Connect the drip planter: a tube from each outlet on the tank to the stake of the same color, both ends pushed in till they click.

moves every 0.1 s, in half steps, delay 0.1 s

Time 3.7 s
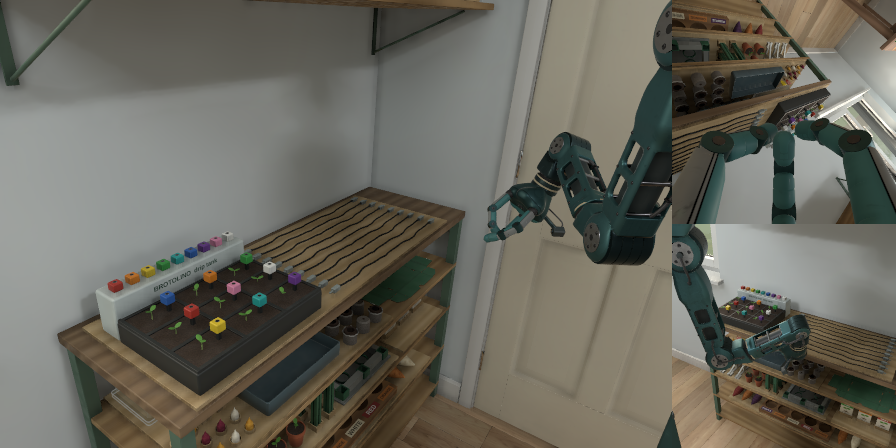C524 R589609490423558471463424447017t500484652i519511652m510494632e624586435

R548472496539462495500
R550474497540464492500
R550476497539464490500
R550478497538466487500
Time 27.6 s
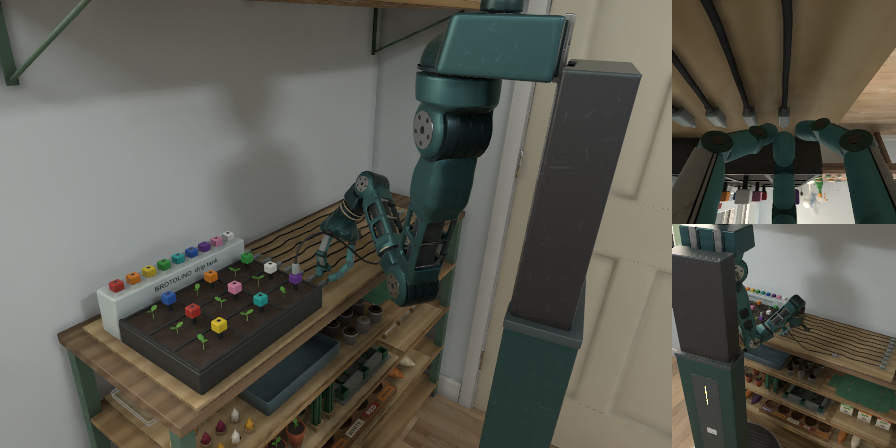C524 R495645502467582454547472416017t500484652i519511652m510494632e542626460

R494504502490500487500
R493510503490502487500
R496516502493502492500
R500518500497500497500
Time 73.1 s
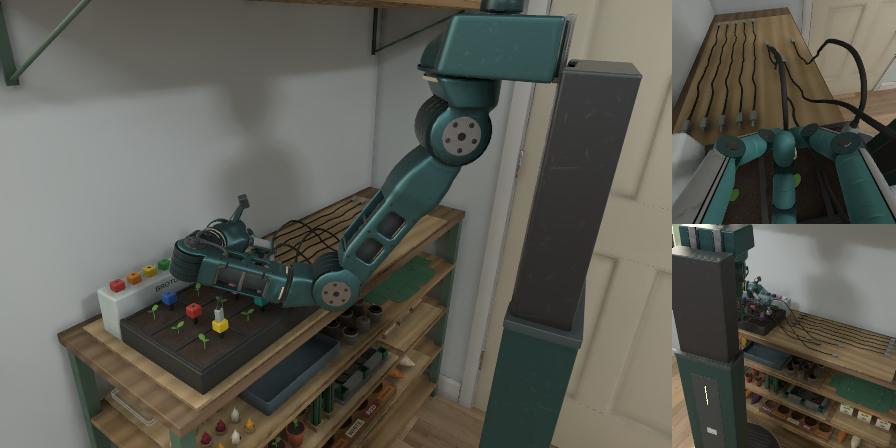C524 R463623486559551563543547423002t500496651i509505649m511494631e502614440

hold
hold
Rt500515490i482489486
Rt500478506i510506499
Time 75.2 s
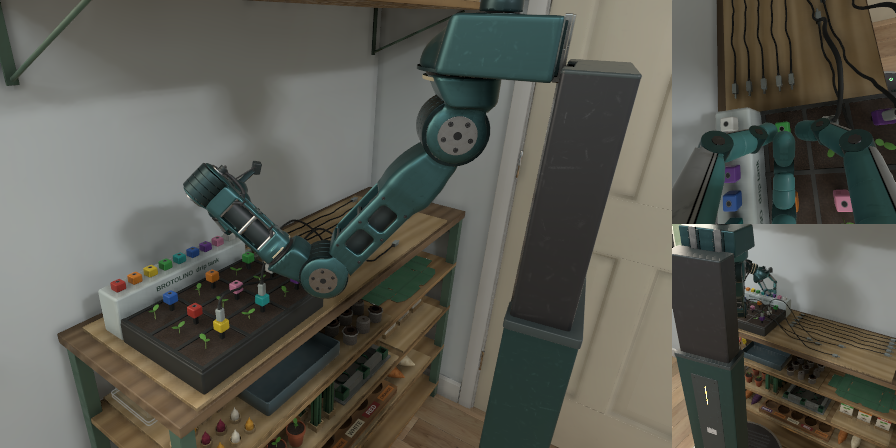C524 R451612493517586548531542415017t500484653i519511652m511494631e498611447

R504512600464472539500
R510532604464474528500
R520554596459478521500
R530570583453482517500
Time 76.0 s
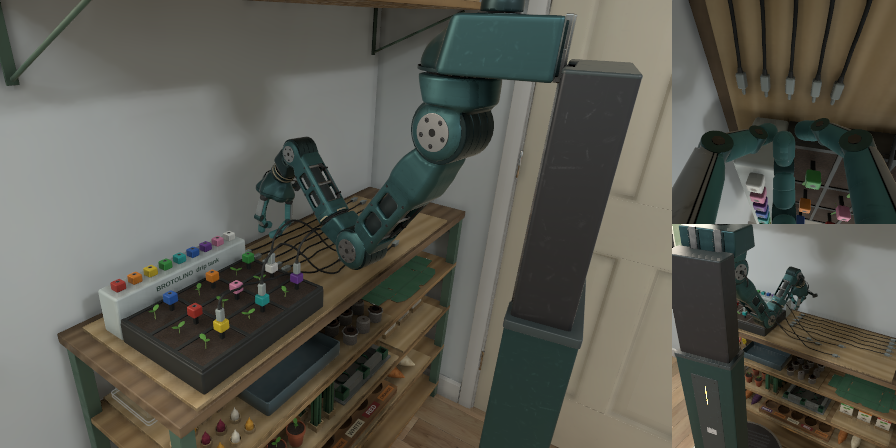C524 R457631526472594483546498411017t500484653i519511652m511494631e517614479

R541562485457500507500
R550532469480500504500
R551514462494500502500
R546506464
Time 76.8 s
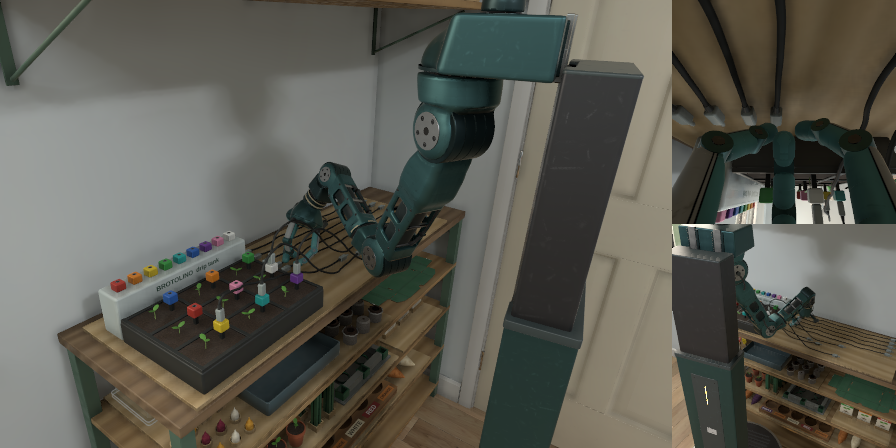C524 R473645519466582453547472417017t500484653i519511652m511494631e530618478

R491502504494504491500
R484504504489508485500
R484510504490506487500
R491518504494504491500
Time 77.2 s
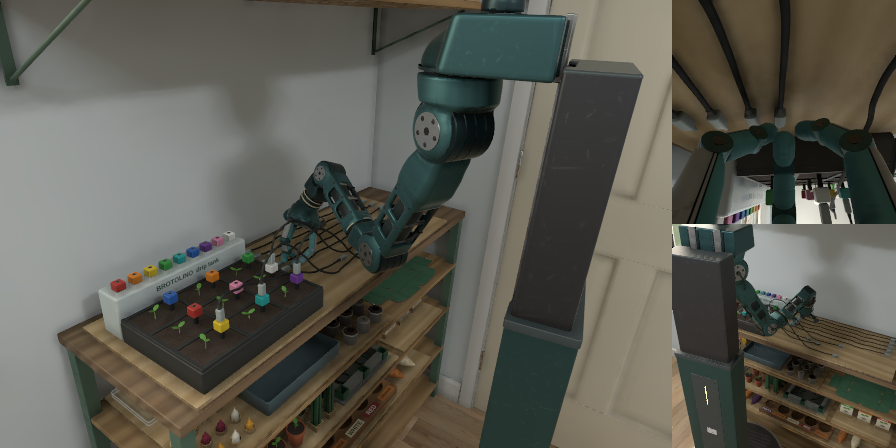C524 R471646519470582451543466417017t500484653i519511652m511494631e527617480

R496522502
R500522500
hold
R500508500t500495502
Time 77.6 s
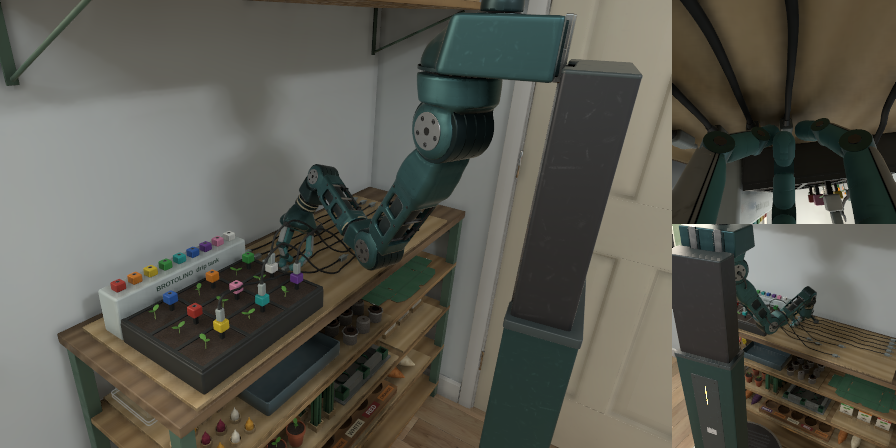C524 R470649520472581449541462417015t500487651i519511652m511494631e526616481

Rt500494502
Rt500492503
Rt500490504i500500501
R498502501496500495500t500489504
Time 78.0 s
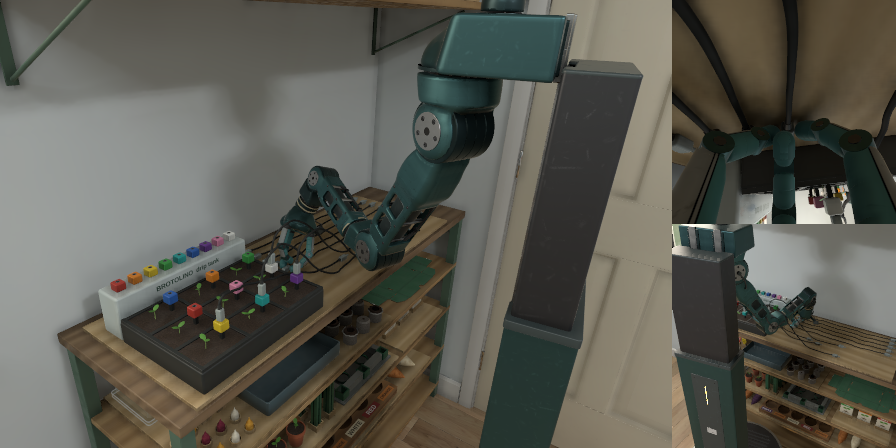C524 R470650520472582449541462417015t500487651i519511652m511494631e526616481

R497502503494500491500t500489504
R497502503495500493500
hold
Rt500492503
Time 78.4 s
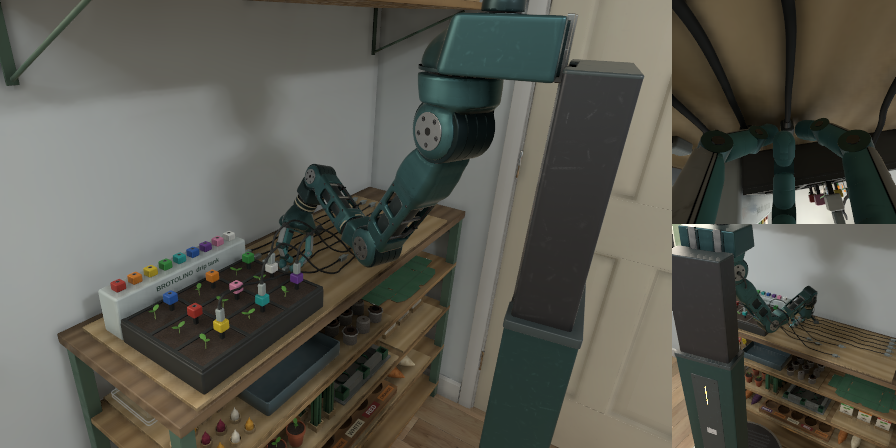C524 R470650520475581447539458418017t500485652i519511653m511494631e524615482

R500500500t500493503
Rt500494503
Rt500496502
Rt500497502
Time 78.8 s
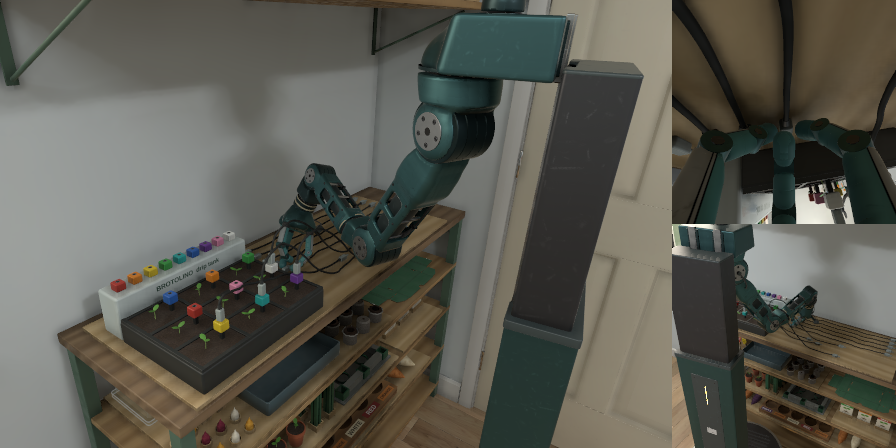C524 R470649520475581447539458418017t500484652i519511653m511494631e524615482

Rt500498501
Rt500499501i497498500m502499497
Rt500499500i481489491m508496486
Rt500505500i479488487m508495485
Rt500524490i479488486m506496486
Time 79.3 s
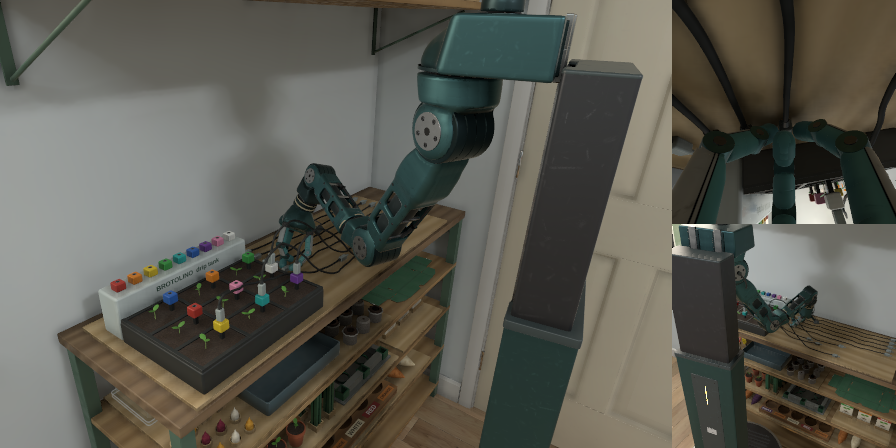C524 R470649520475581447539458418016t500485652i517510653m512493630e524615482

Ri480488485m503498488
Rt500523489m501499490
Rt500520490i477487484m500500491
Rt500519490i477487483m499500491
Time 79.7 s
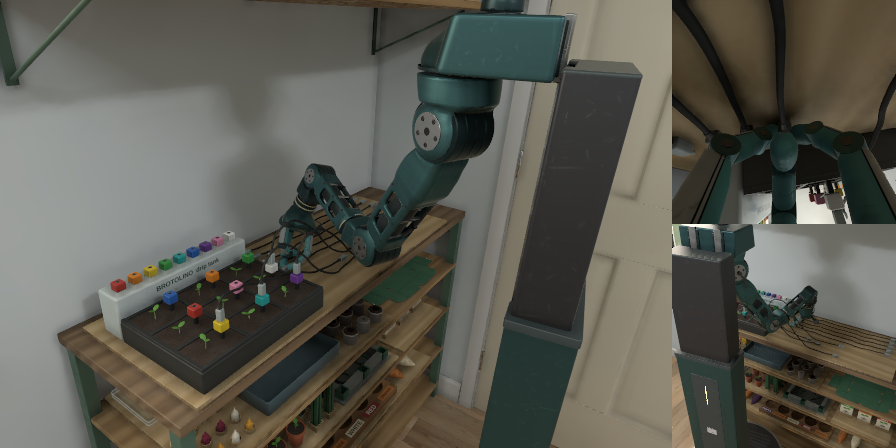C524 R470649520475581447539458418017t500488654i513507651m520489609e524615482

Rm499501492
Ri476487483
hold
hold
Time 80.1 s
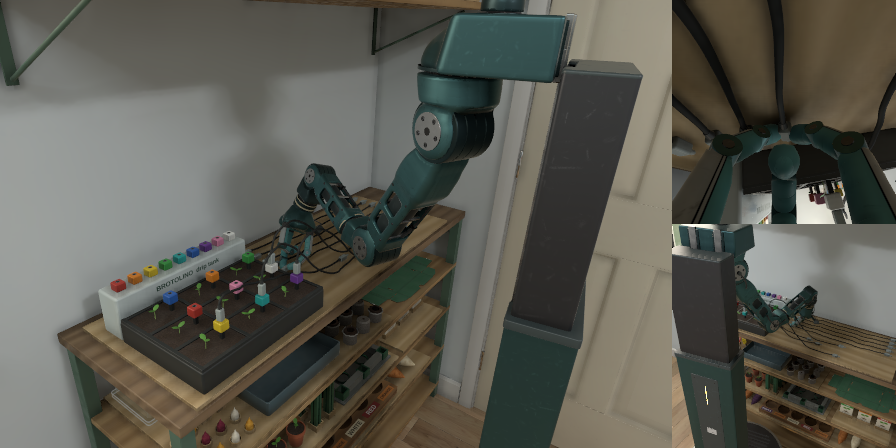C524 R470649520475581447539458418016t500488654i513507651m519489600e524615482

hold
hold
R498478496516500502500
R498452494535502505500
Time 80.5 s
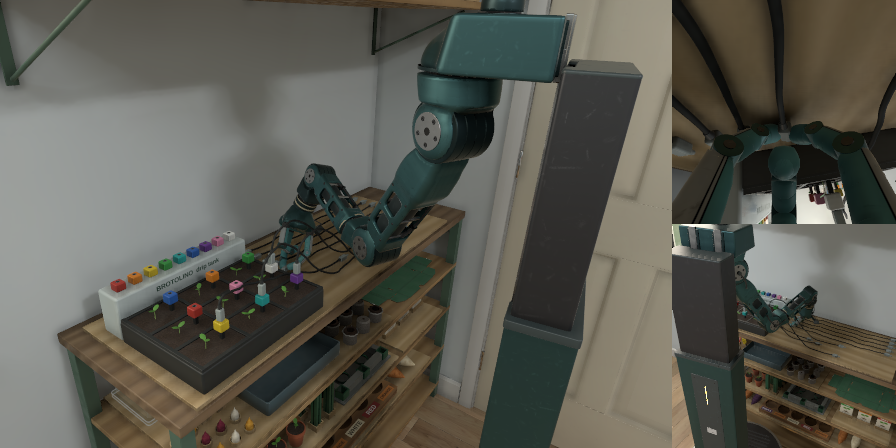C524 R470649520475582448539459418016t500488654i513507650m519489599e524615482

R497426488551504507500
R496412480557506507500
R492404471557506507500
R487404464552508507500
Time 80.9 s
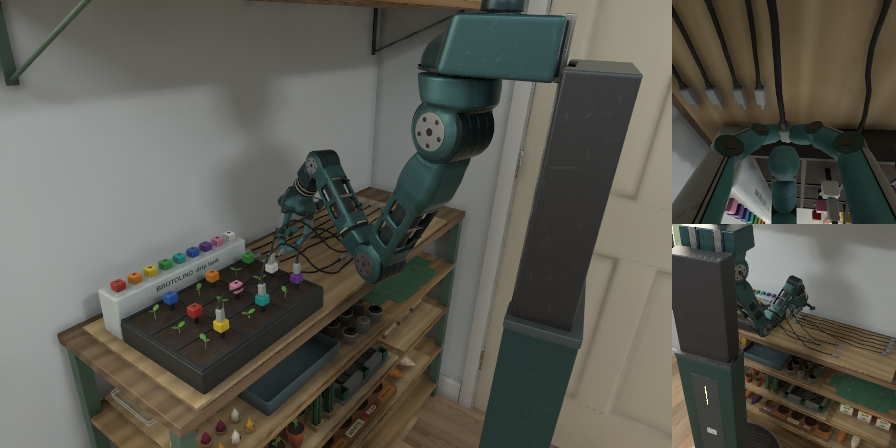C524 R469633518469593482537495407016t500488654i513507650m519489599e526619473

R483410453547510504500
R478420440541510505500
R471434428534510503500
R467450419526510500500
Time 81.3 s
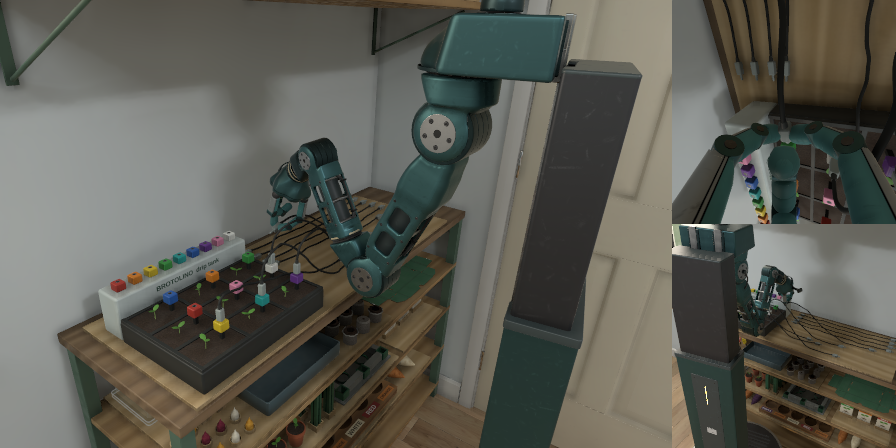C524 R465615508465592517530528409016t500488654i513507650m519489599e522621463

R464470411521508494500
R461486406518508486500
R459502404519510477500
R460516406521510468500
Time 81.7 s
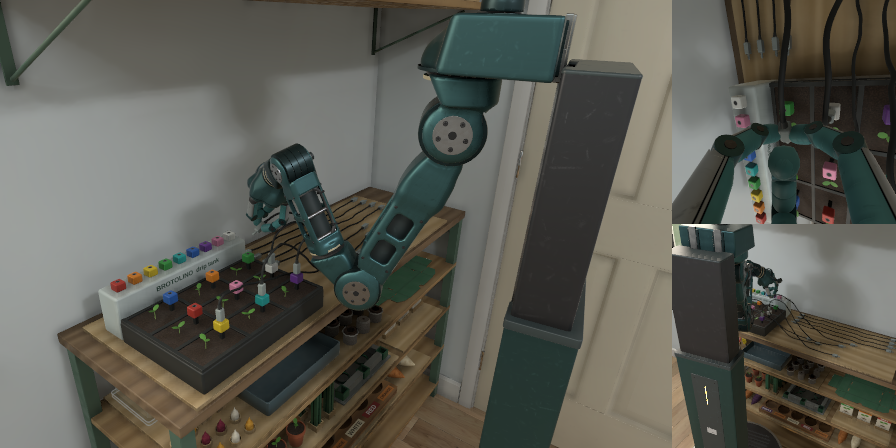C524 R458609489472590533526541413016t500488654i513507650m519489599e514620451

R460526413526512459500
R466532423532512452500
R472532438535510449500
R478530451537506448500
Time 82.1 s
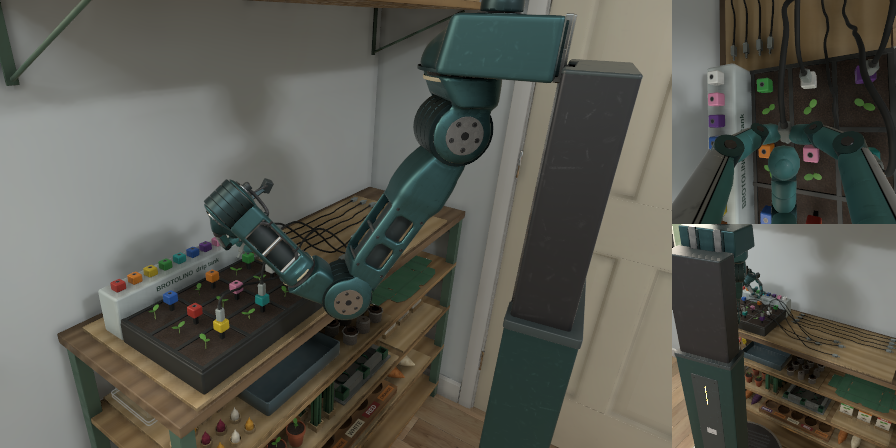C524 R452614473499586551532548419016t500488654i513507650m519489599e506617437

R482530462535504449500
R485528469534504451500
R489522479529502460500
R491516484521502472500
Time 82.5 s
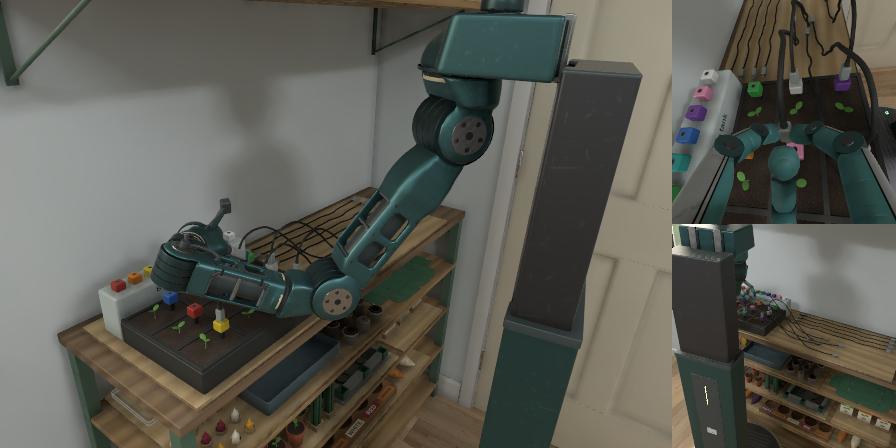C524 R448619464533560573550555433016t500488654i513507650m519489599e500611429

R497510493511500485500
hold
hold
hold
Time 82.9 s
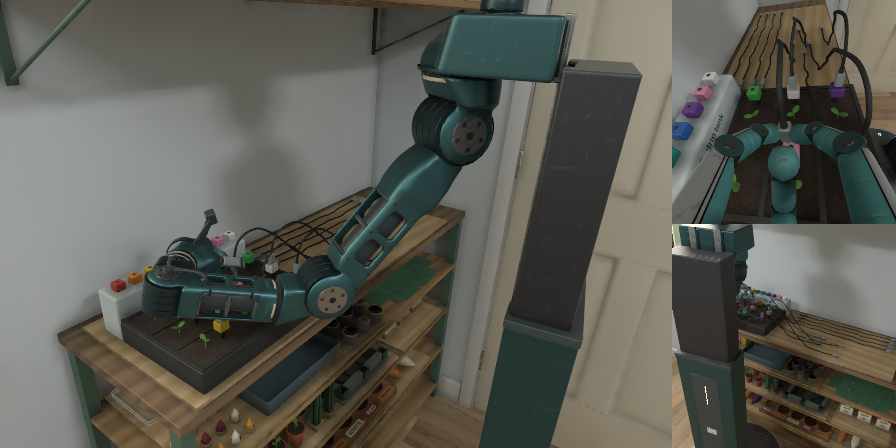C524 R448621463538550577555554437016t500488654i513507650m519489599e498609427

hold
R499514498501500497500
R500528496505500496500
R501528497
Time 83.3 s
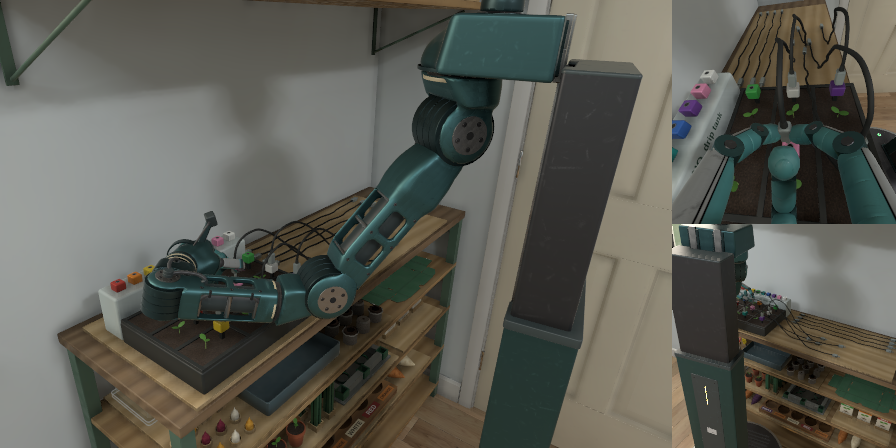C524 R448623462539550578556554437016t500488654i513507650m519489599e498609427

R500520500
R500520500
R500522500
R501518502
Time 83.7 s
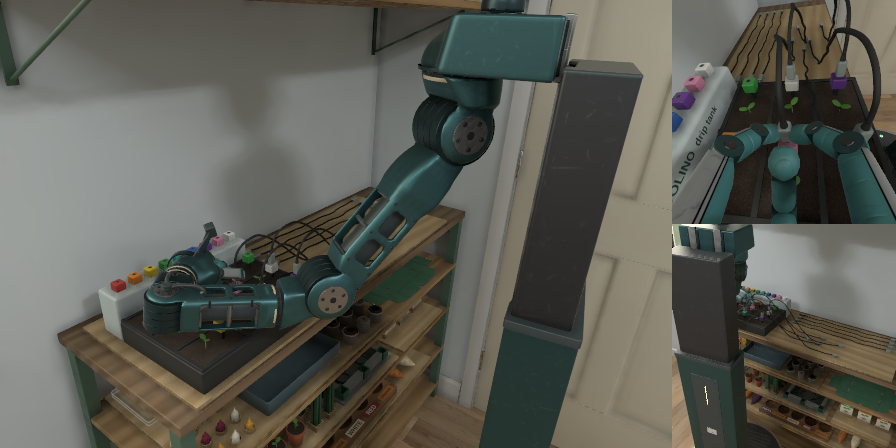C524 R448627462539548578556555438016t500488654i513507650m519489599e498609427

hold
R501506502
R499502503
R499500503
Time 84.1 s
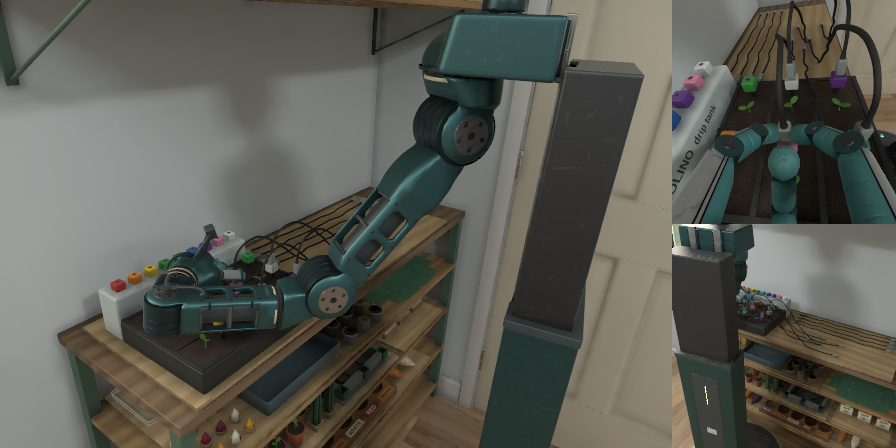C524 R448627462539548579556555438016t500488654i512507650m519489599e497609427

hold
hold
Rt500515492i480488487m500500504
Rt500485499i511506499m497502514
Rt500482501m496503515
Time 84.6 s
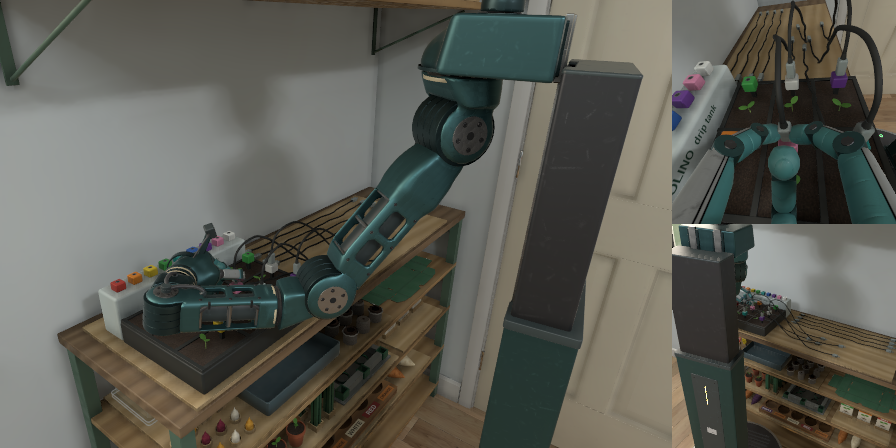C524 R448627462539548578556555438016t500488654i513507650m519489599e498609427

Rt500483500i512507499m496503514
R500500500500502500500t500491498i506504502m497502511
Rt500504497i499499503m498501510
Rt500510495i496498503m498501509
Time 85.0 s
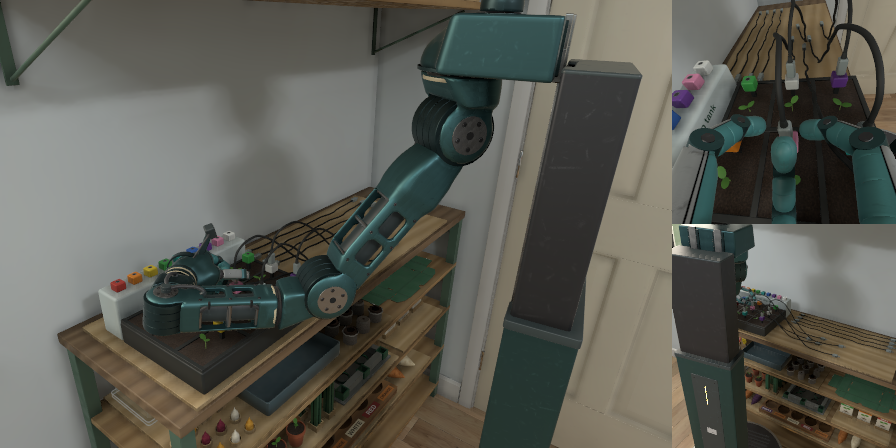C524 R448627462539548578556555438032t500470654i523513649m515492616e497609427

Rt500512495i495497501m498501509
Rm497502508
Rt500504498i498499500
hold
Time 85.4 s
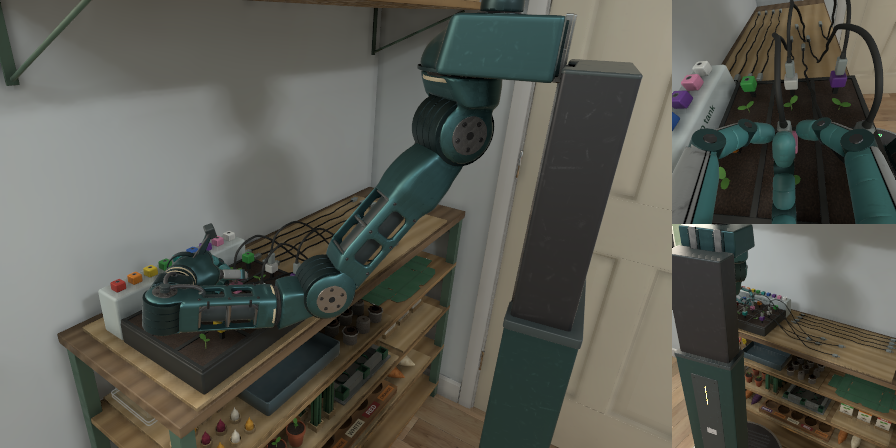C524 R448627462540548578556555438020t500481648i519511652m512493629e497609427

Rm500500501
hold
R501496502499500498500t500499501
R507480506493500494500t500498502
R510466509487498490500
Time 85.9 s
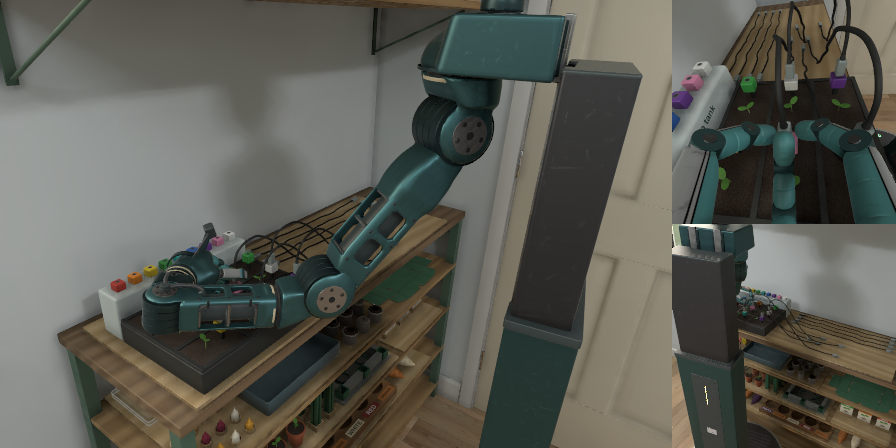C524 R448627462540548578556553437018t500483648i519511652m511494632e497609427

R507474506490498491500t500498502
hold
Rt500498501
Rt500497502
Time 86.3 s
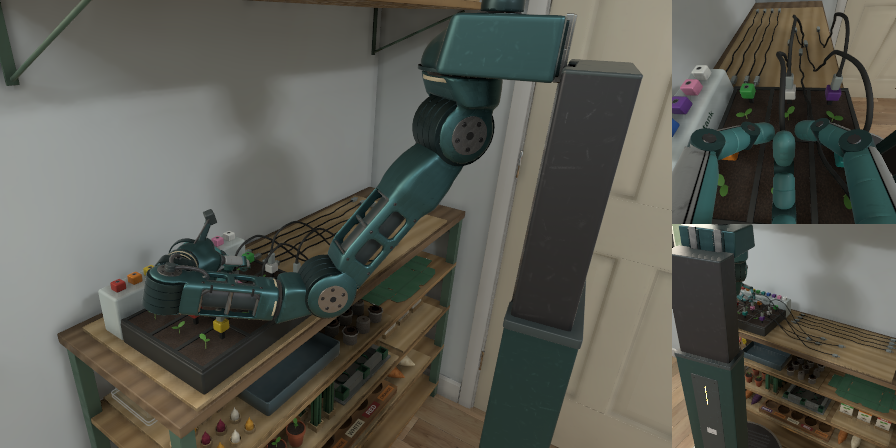C524 R449622463542551575559547435019t500480650i519511652m511494632e498610428

R500500500t500506502i491495500
Rt500521496i479488487
Rt500523494i479488487
Rt500518493i480489485
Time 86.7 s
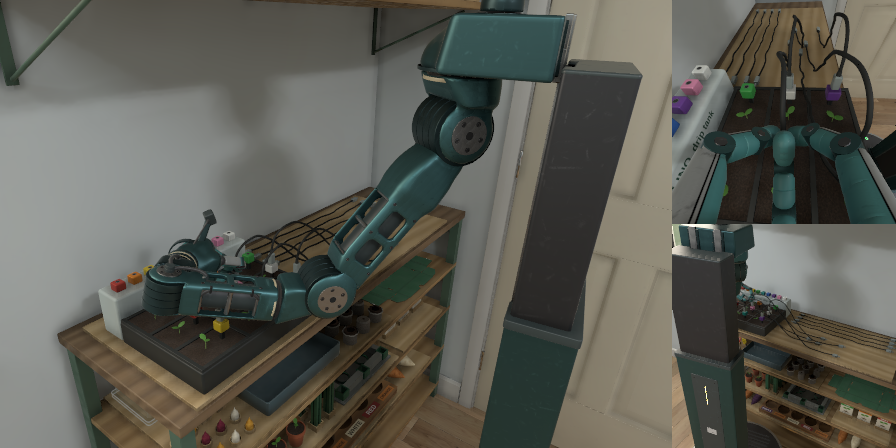C524 R449622463542551575559547435006t500490651i509505649m511494632e498610428

Rt500526486i481489484
Rt500527485
hold
Ri480488484
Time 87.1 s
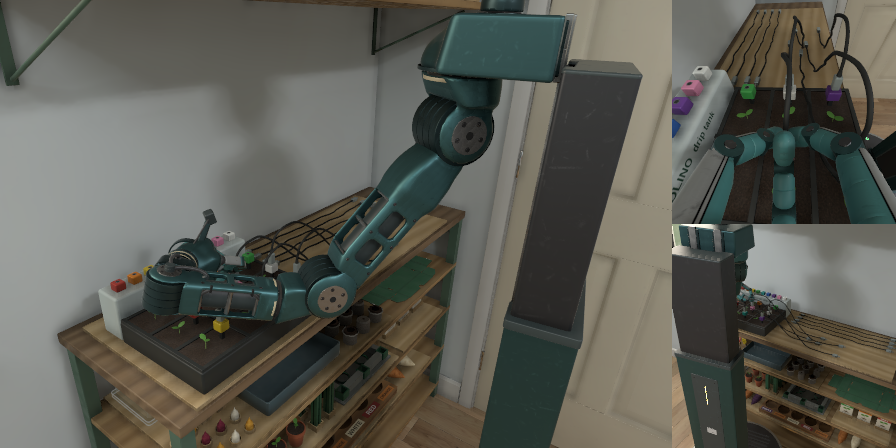C524 R449622463542551575559547435004t500493653i509505649m511494632e498610428

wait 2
R500508500
R500512500
R502516499498502501500
R502520499
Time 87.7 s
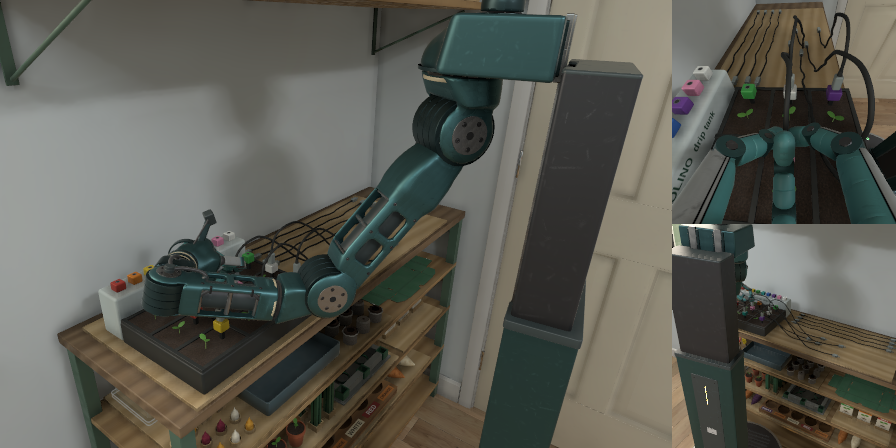C524 R449622463542550575559548435004t500493653i510506649m511494632e498609428

R502524499
R502528499
R502530499
R502528499
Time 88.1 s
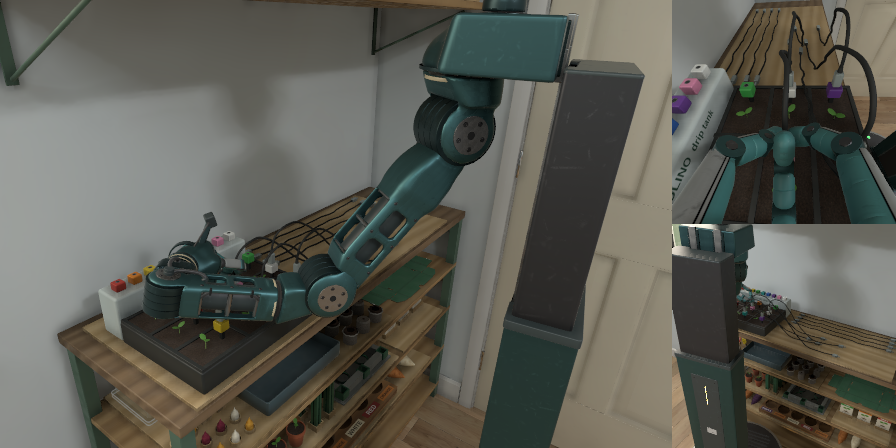C524 R449624463542551575558549435005t500492653i510506649m511494632e497609428

R502528499
hold
R501528497
hold
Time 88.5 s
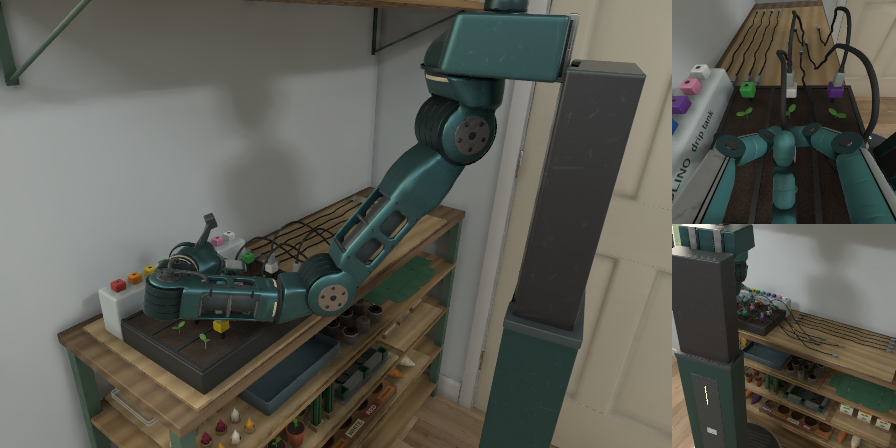C524 R449624464542550576558549435005t500492653i510506649m511494632e497609428

R501526497
R500518500
R501510502
R501502502
R500494500
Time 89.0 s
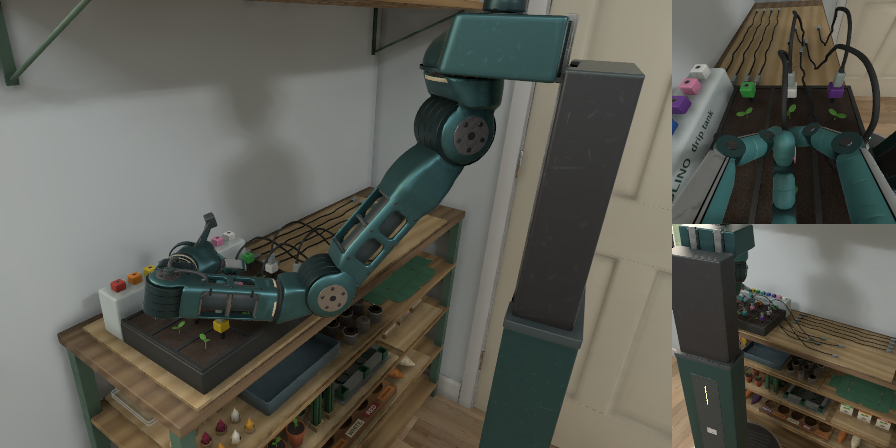C524 R449624464542551575558548435005t500492653i510506649m511494632e497609428

R500494500
hold
hold
hold
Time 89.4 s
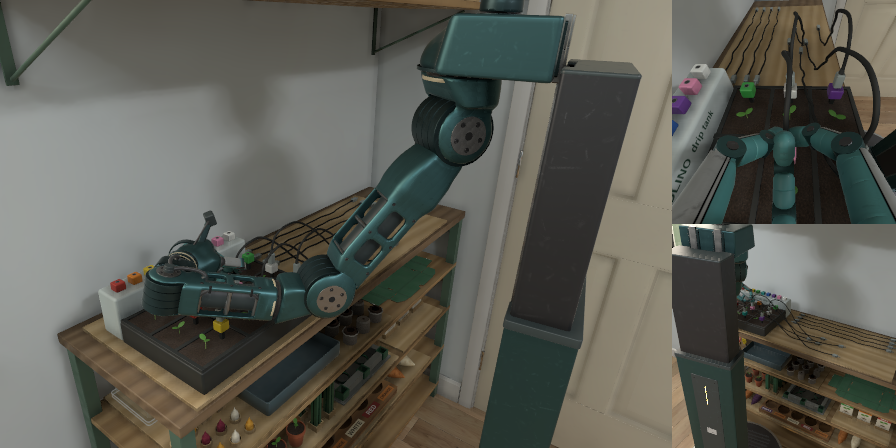C524 R449623464542551575559547434004t500493653i510506649m511494632e498610428

hold
R502494499
hold
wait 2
Rt500488501i510506498
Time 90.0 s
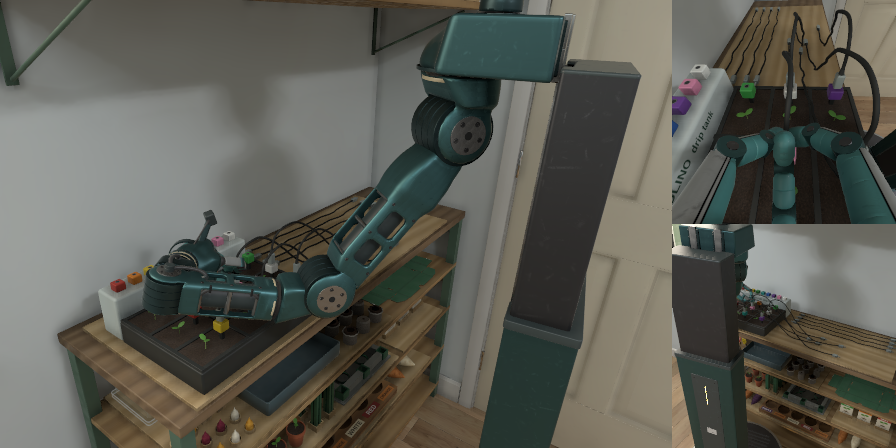C524 R449623464542551575559547434004t500493653i509505648m511494632e498610428

Rt500481501
R499494498t500483500i510506498
Rt500490500i509505502
Rt500503500i503502504
